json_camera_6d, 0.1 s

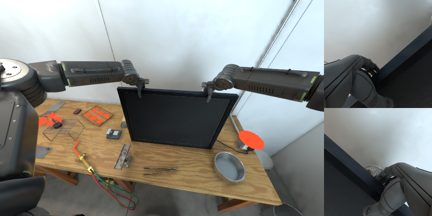R 248 -68 599, 0 68 73, 11 -73 68, 60, tips 12 3 104, 18 75 105, 4 75 105, -10 76 102, -23 78 91. L -118 -94 630, 0 69 72, -11 72 -69, 60, tips 13 -3 104, 18 -75 105, 4 -75 105, -11 -76 102, -23 -80 90. Base. Head 9 41. Camera 1604, 0 -75 -66
{"right": {"position": [0.248, -0.068, 0.599], "rotation": [-0.994, -0.076, 0.077, 0.108, -0.727, 0.678], "gripper": 0.060, "thumb": [0.012, 0.003, 0.104], "index": [0.018, 0.075, 0.105], "middle": [0.004, 0.075, 0.105], "ring": [-0.010, 0.076, 0.102], "little": [-0.023, 0.078, 0.091]}, "left": {"position": [-0.118, -0.094, 0.630], "rotation": [0.994, 0.074, -0.077, -0.107, 0.719, -0.687], "gripper": 0.060, "thumb": [0.013, -0.003, 0.104], "index": [0.018, -0.075, 0.105], "middle": [0.004, -0.075, 0.105], "ring": [-0.011, -0.076, 0.102], "little": [-0.023, -0.080, 0.090]}, "base": [0.000, 0.000, 0.000], "head": [0.149, 0.721]}

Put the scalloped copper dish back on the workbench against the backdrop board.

{"right": {"position": [0.247, -0.094, 0.569], "rotation": [-0.995, -0.070, 0.068, 0.098, -0.733, 0.673], "gripper": 0.060, "thumb": [0.012, 0.002, 0.104], "index": [0.018, 0.075, 0.105], "middle": [0.004, 0.076, 0.105], "ring": [-0.010, 0.077, 0.102], "little": [-0.023, 0.078, 0.091]}, "left": {"position": [-0.118, -0.121, 0.600], "rotation": [0.994, 0.075, -0.076, -0.107, 0.719, -0.687], "gripper": 0.060, "thumb": [0.013, -0.003, 0.104], "index": [0.018, -0.076, 0.105], "middle": [0.004, -0.076, 0.105], "ring": [-0.011, -0.076, 0.102], "little": [-0.023, -0.076, 0.091]}, "base": [0.000, 0.000, 0.000], "head": [0.146, 0.721]}
